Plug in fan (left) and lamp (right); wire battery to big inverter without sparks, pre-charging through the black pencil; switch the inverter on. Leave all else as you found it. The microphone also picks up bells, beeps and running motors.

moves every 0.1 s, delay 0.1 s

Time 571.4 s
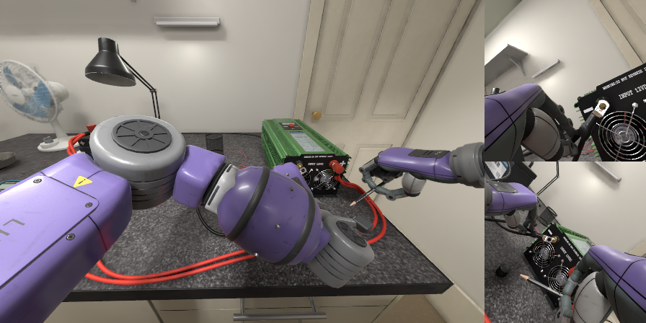C529 R576554326499594534448470580000t518538607i519552608m506545563r490544555e630530230 L527560343490556582529581449002t516468625i524448625m506452624r490457556e474518295 E500529

L499499502504499500500
hold
hold
hold
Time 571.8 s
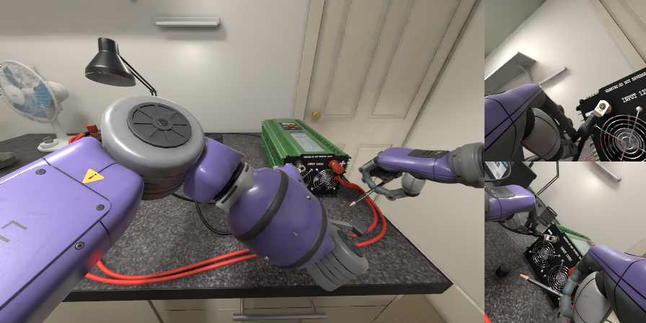C529 R576554327499594534448470580000t518538607i519552608m506545563r490544555e630531230 L526559343489551585530584454002t516468625i524448625m506452624r490457556e476516294 E500529

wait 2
L500501502
L500502504
L500501504e497505502
L500500503e495507503
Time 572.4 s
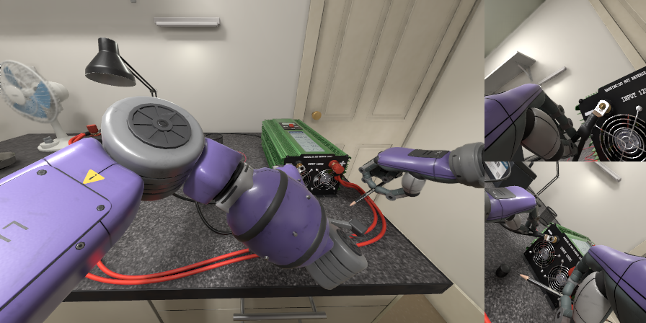C529 R576554327499594534448470580000t518538607i519552608m506545563r490544555e630531230 L526560344489551585530583454002t516468625i524448625m506452624r490457556e476517294 E500529

L500500503e495508503
L500501504e495508503
L501502504e498507502
L501501504e496508502
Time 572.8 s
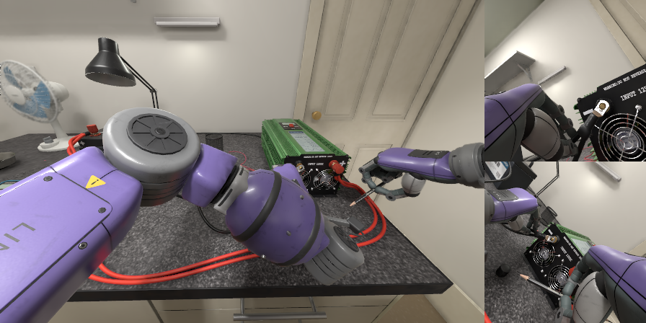C529 R576554326499594534448470580000t518538607i519552608m506545563r490544555e630531230 L526560346489551585530583454002t516468625i524448625m506452624r490457556e474520295 E500529

L500501504e497508502
L500501504e496508502
L500500505e496507502
L500500505e495507502
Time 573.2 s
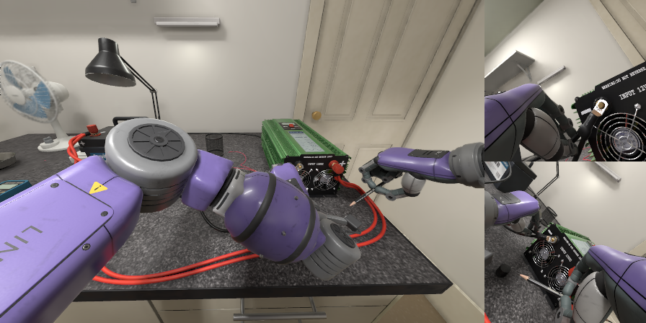C529 R576554327499594534448470580000t518538607i519552608m506545563r490544555e630531230 L526561347489551585530583454002t516468625i524448625m506452624r490457556e473523296 E500529

L500499504e497504501
hold
L500500500
hold
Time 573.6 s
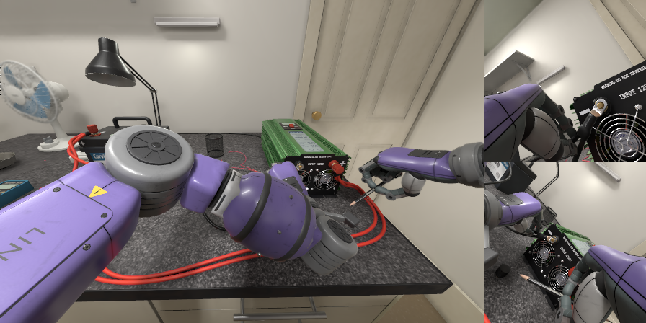C529 R576554327499594534448470580000t518538607i519552608m506545563r490544555e630531230 L526561349489551585530583454002t516468625i524448625m506452624r490457556e472525297 E500529

hold
R498491507 L500500500498501499500
R495481516 L500500500496502498500e492502502
R492471524 L499500501493503496500e483507504
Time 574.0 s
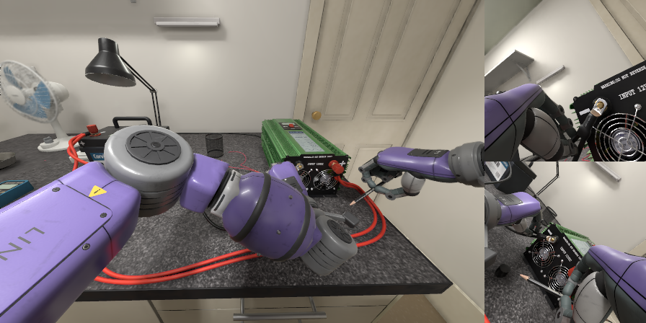C529 R575553328499594534448470580000t518538607i519552608m506545563r490544555e629530232 L526561349490552585530583453002t516468625i524448625m506452624r490457556e471525297 E500529

R490465531 L499500502491504495500e480508504
R487466536497500501500 L498499502490505496500e478509504
R484474540493500503500e480487553 L499499501491505496500e488506502
R481487546487501506500e473487557 L499500502491505495500
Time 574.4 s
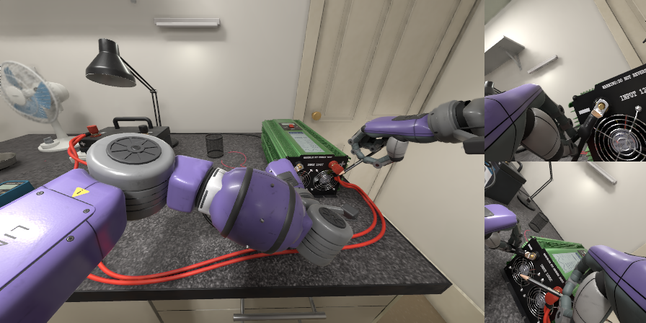C529 R571540340498595532448471581000t518538607i519552608m506545563r490544555e625528249 L526561349497562578532575441002t516468625i524448625m506452624r490457556e464528298 E500529

R479497549483501508500e465487558 L499499502490506495500
R478506550481501509500e458491558 L499501502490506495500
R479506549482501509500e451491555 L499500501490505495500
R481510543484501507500e449491547 L499499501490505495500
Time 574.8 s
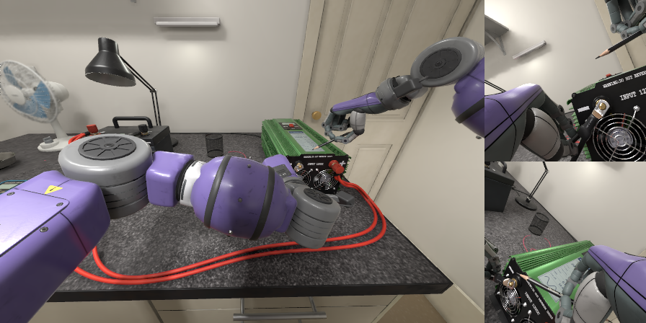C529 R562537359488599509451486586000t518538607i519552608m506545563r490544555e610522273 L526561349508573568532563429002t516468625i524448625m506452624r490457556e456528299 E500529

R484516534487501506500 L499500501490505496500
R491521520492501504500 L499500501491504496500
R498523508 L499500501492504496500
R502516501 L500500501493503497500
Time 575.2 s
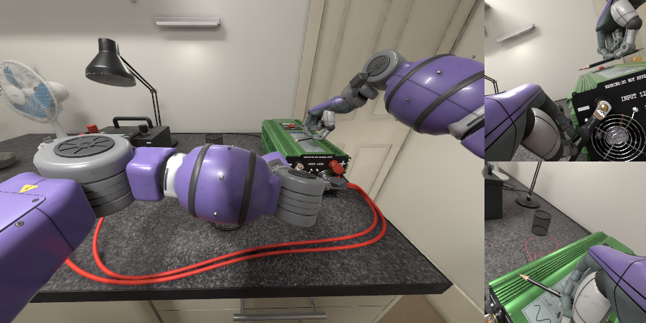C529 R554543372479597489452500588000t518538607i519552608m506545563r490544555e592521289 L526562349517581556530550419002t516468625i524448625m506452624r490457556e451528298 E500529

R501508500t500508496i503489492 L500500501495502498500
R500503500t500503499i501496498
Rt500499500i500501500
Rt500498500 L500500500500500499500
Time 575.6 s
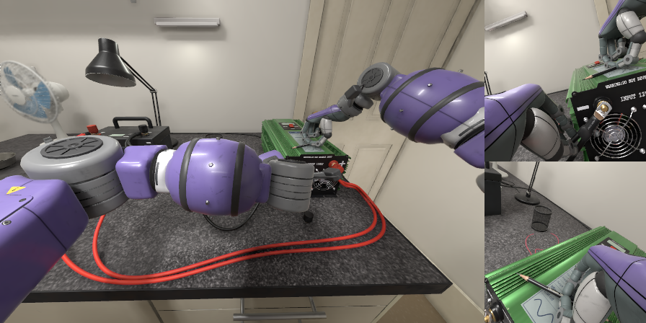C529 R554547373479597489453500588000t518537607i519552608m506545563r490544555e592523289 L526562349522584550529543414002t516468625i524448625m506452624r490457556e448528298 E500529

Rt500498500i500502500
Rt500497500i499503500
Rt500494501i499507500m500500502r500499502
Rt500492500i499508499m500499505r500498505
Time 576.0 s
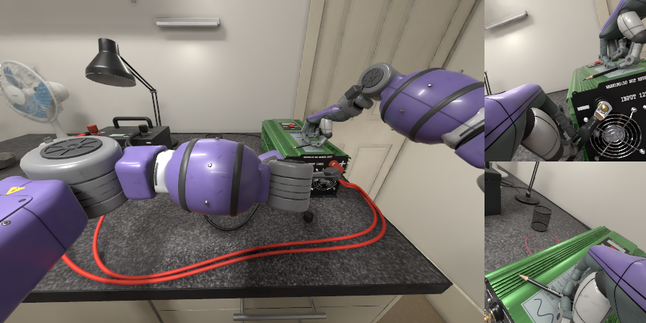C529 R554547373479597489453500588000t518535607i519555608m506545563r490544555e593523289 L526562349523584550529543414002t516468625i524448625m506452624r490457556e447528298 E500529

Rt500492500m500498507r500497506
Rt500494500i500503500m500499507r500498507
Rt500499500m500500505r500499505
Rt500502500m500501503
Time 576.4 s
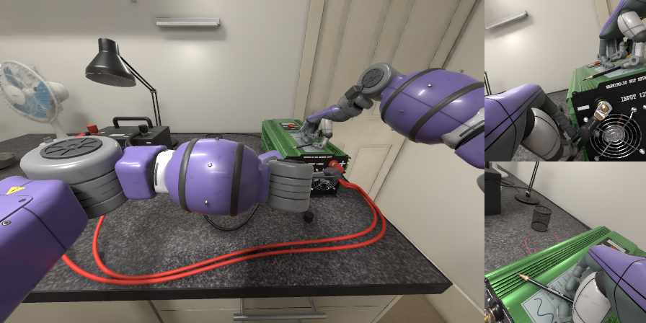C529 R554547372479597489453500588011t518527606i518563607m506543570r490540562e593523289 L526562349523584550529543414002t516468625i524448625m506452624r490457556e447528298 E500529

Rm500501502r500500502
Rt499502500
Rm500500501
hold
hold
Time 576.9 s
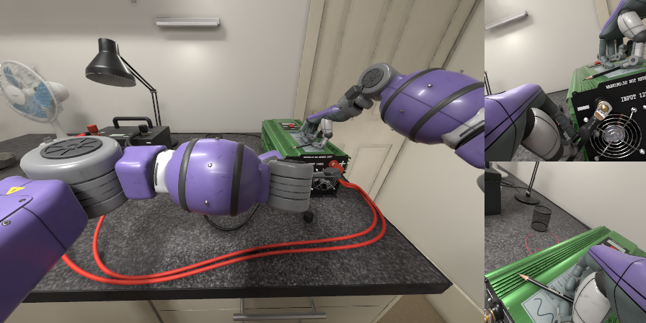C529 R554547372479597489453500588009t517530606i518563608m506544574r490540566e593523289 L526562349523584550529543414002t516468625i524448625m506452624r490457556e447528298 E500529

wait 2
R501489498500499500500t500492501i499506500
R502478493501496499500t500490501
R507477476503488496500t500495500i499505500
R512484460505481494500t500501499
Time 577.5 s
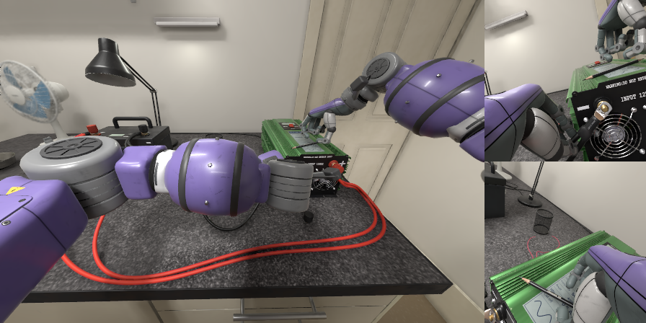C529 R555542370481598490449499586019t517522607i517568608m506544574r490540566e592521288 L526562349523584550529543414002t516468625i524448625m506452624r490457556e447528298 E500529

R517490451506477494500e535502471
R517494448507475493500e534503471
R515498447506474493500e530504470
R511503449505476494500
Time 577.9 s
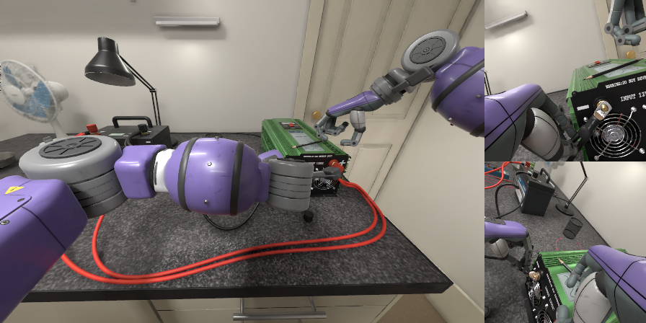C529 R563537348495600496420498560017t517524606i517569608m506544574r490540566e609522275 L526562349523584550529543415002t516468625i524448625m506452624r490457556e447528298 E500529

R502521459504482495500
R490536471502489497500
R481546482500494499500
R477548489
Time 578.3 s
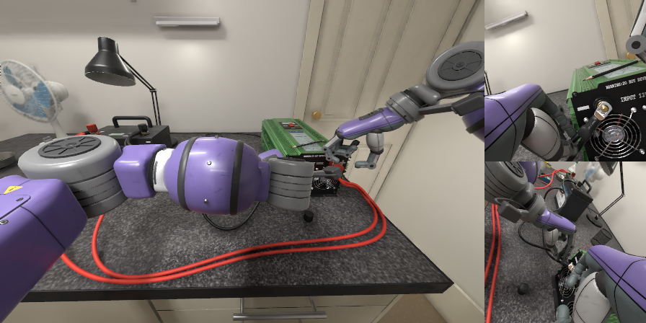C529 R562547335500600500411500545017t517524606i517569608m506544574r490540566e615526268 L526561349523584550529543414002t516468625i524448625m506452624r490457556e447528298 E500529

R474543493
R473535496e498508503
R476526498
R481518498
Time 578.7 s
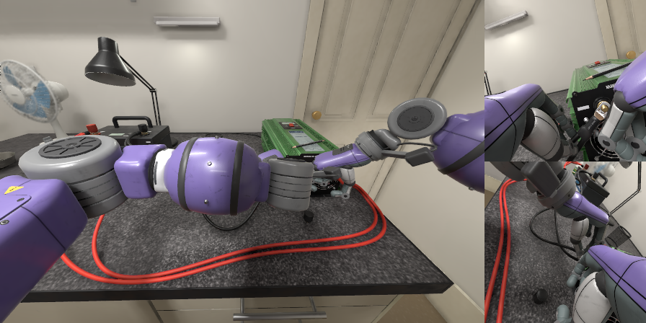C529 R551565332500600500410500544017t517524606i517569608m506544574r490540566e617533266 L526562349523584550529543414002t516468625i524448625m506452624r490457556e447528298 E500529

R489510499
hold
hold
hold
Rt500500501i500501502m500500501
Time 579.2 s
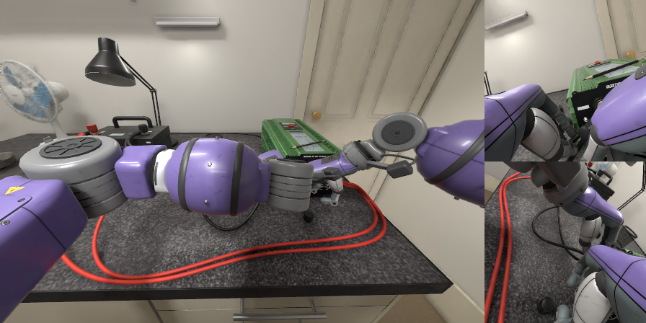C529 R547568332500600500410500544017t517524606i517569608m506544574r490540566e615534268 L526562349523584550529543414002t516468625i524448625m506452624r490457556e447528298 E500529

Rt501494509i500509511m499501512
Rt500482517i501522517m498513534
Rt500471515i505530512m499544546
Rt498471507i505525504m501557536
Rt499483501i506513500m502541515
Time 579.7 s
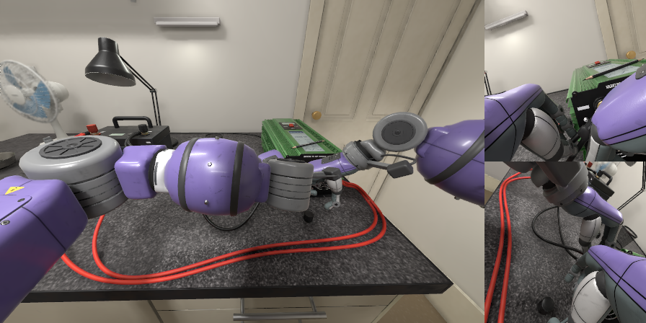C529 R547568332500600500410500544054t518506623i518593625m504558610r490540566e616534268 L526562349523584550529543414002t516468625i524448625m506452624r490457556e447528298 E500529

Rt498492499m502524502
hold
hold
hold
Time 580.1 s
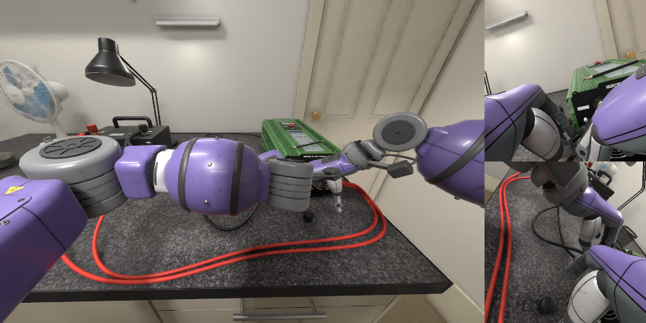C529 R547568332500600500410500544096t516489623i524605624m507604626r490540566e616534268 L526562349523584550529543414002t516468625i524448625m506452624r490457556e447528298 E500529

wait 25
R500501500t500506501i500496501m500499499
R500502499t500512501i500490501m500493499
R500502499t500515501i500486501m500489500
R500502499t500513500i500488500m500487500
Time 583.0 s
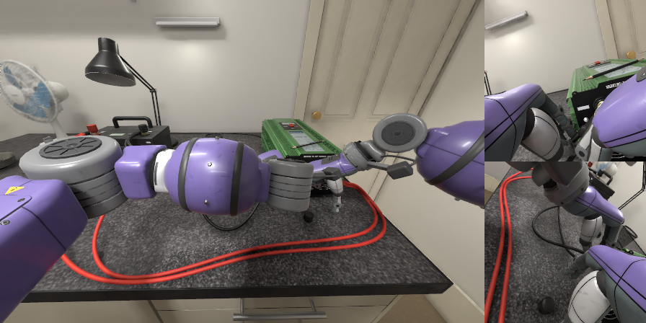C529 R547569332500600500410500544083t515499624i524595626m507599625r490540566e616534268 L526562349523584550529543414002t516468625i524448625m506452624r490457556e447528298 E500529

R499502499t500512500i500489500m500487500
R499502499t500514500i500489500m500488500
R500502499t500515500i500489500m500488500
R500502499500501500500t500512500i500489500m500488500
